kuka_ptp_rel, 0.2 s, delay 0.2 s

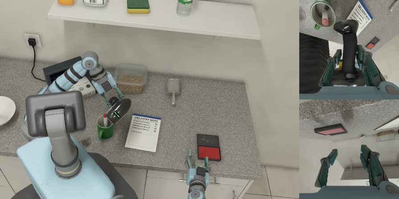R joints 14 1 81 63 -45 -57, 550 -78 102, 74 62 -27, -60 79 14, 66. L joints 28 50 111 86 -105 -71, 387 278 243, 21 -49 -85, 94 -15 32, 42. Torso joints 488. Camera -112 -396 1228, 48 47 -75, 75 -65 7

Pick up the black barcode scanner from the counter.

R: PTP_REL {A1 -2.71, A2 0.19, A3 -3.02, A4 13.49, A5 -1.15, A6 -15.39}
L: PTP_REL {A1 -3.29, A2 -9.70, A3 0.08, A4 -7.17, A5 6.89, A6 4.58}
L: GRIP(15.0)
